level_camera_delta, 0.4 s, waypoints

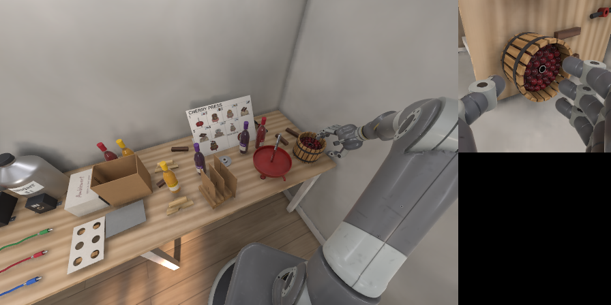R 499 616 583, -20 84 50, -31 -54 78, 67, tips 0 -49 176, 30 42 178, 0 41 178, -30 41 178. Base. Camera 840, 0 76 65, 100 0 0

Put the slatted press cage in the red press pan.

R512532535513520504495t500505500i500501500m500502500r500502500
